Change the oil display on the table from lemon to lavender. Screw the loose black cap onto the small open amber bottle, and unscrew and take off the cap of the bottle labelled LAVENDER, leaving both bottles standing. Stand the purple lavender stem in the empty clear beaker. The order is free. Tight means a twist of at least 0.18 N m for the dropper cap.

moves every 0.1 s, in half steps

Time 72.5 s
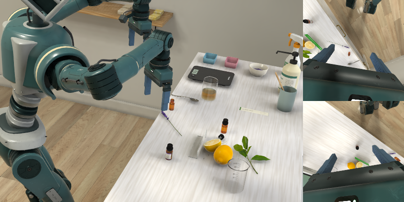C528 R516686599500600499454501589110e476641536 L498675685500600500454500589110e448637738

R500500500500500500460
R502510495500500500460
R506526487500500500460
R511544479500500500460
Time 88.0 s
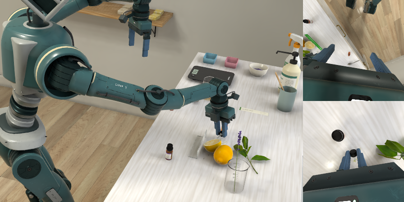C528 R588744651521598504573487433020e514690607 L498675685500600500454500589110e448637738

R462436536529486491500
R443452554540482487500e483542416
R427468566549478483500e471558417
R414480577556474479500
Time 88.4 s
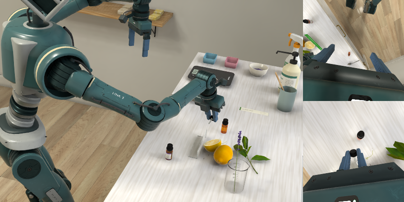C528 R576733661529590532580496440020e511698589 L498675685500600500454500589110e448637738

R406488580558474478500
R403490584559474476500
R403486582560476473500
R400486581562476472500
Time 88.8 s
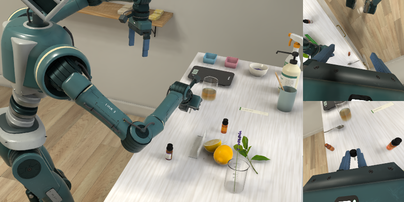C528 R556731679534561571590501456020e500711576 L498675685500600500454500589110e448637738

R403486577558478472500
R406486574554482473500
R415490564545488477500
R430496548529492485500
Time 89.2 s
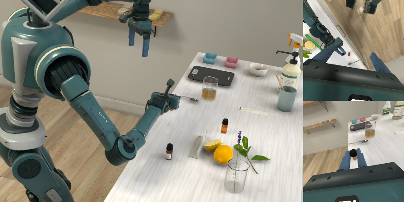C528 R536728695531523592595497469020e488724576 L498675685500600500454500589110e448637738

R453500533514496492500
R474502521
R486502509502500499500
R495502504
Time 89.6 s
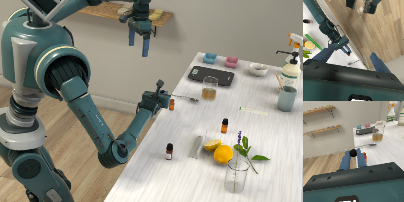C528 R529728700530515594595496470020e483729580 L498675685500600500454500589110e448637738

R498502501
hold
hold
R514502510
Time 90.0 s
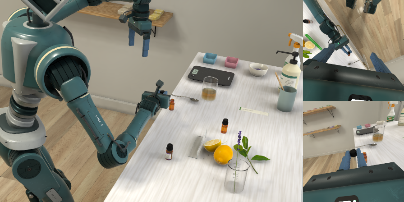C528 R529728700530515594595496470020e483729580 L498675685500600500454500589110e448637738

R529504521501500502500
R543504529
R546504532501500504500
R538504526
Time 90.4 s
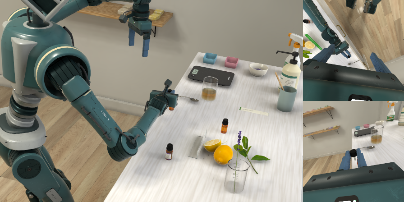C528 R538729706530515594595498470020e491724585 L498675685500600500454500589110e448637738

R525506516
R514508508
R507512502
R502522499
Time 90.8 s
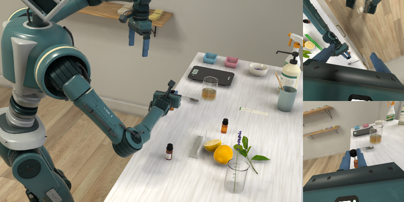C528 R541731708530515594595498470020e494721588 L498675685500600500454500589110e448637738

R500530500
R498536501
R500536500
R500528500
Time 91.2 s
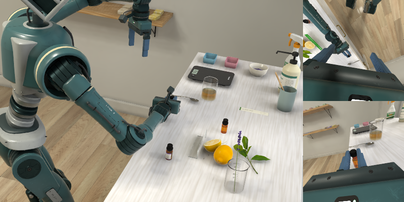C528 R541737708530514594595498470020e497718587 L498675685500600500454500589110e448637738

R500522500498498501500
hold
R499522498
hold
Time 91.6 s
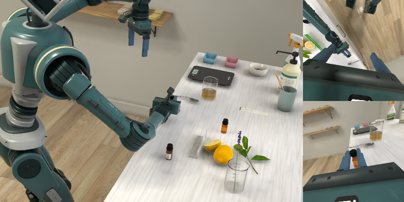C528 R541737708530512595595497470020e501714587 L498675684501600500454500589110e448637738

hold
hold
hold
hold
